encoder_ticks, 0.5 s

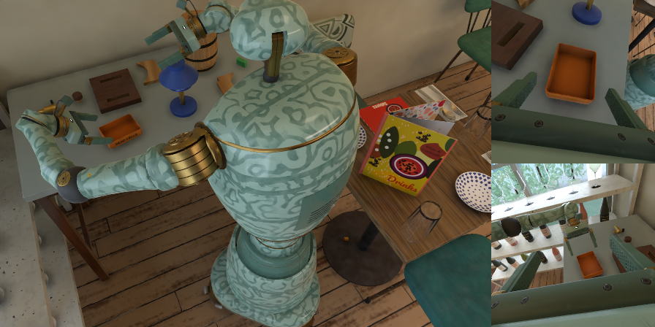R joints 85 28 -64 113 -116 47 -5, 482 89 1128, 23 92 -31, 97 -24 0, 110. L joints 63 49 -50 61 -97 106 -125, 551 305 883, -4 -79 -61, -100 6 0, 110. Torso joints 275. Base. Camera -393 487 1850, 45 -39 -81, -64 -77 2
3011,2362,1316,3337,725,2586,1993,110,2767,2607,1481,2743,948,3257,621,110,275,0,0,2048

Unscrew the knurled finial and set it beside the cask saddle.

3012,2363,1316,3337,725,2586,1992,110,2722,2572,1482,2746,950,3193,642,110,275,0,0,2048
